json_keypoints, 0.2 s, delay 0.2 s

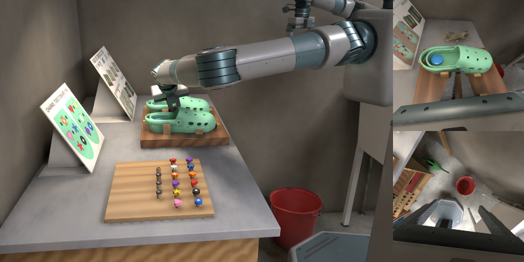R 507 -124 248, 0 0 -100, 0 -100 0, 128. L 602 484 80, 52 -51 -69, -53 -82 21, 15. Base. Camera -581 1276 501, 75 -57 -34, -60 -80 0
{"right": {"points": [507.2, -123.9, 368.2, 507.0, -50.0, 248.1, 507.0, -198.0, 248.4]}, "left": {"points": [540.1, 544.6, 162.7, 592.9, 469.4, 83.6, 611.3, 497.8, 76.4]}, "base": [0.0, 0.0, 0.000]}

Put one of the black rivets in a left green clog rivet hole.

{"right": {"points": [507.5, -124.0, 368.1, 507.2, -50.1, 248.1, 507.1, -198.1, 248.2]}, "left": {"points": [547.2, 541.6, 163.0, 603.6, 472.3, 82.2, 614.2, 488.8, 78.0]}, "base": [-0.1, 0.0, 0.001]}
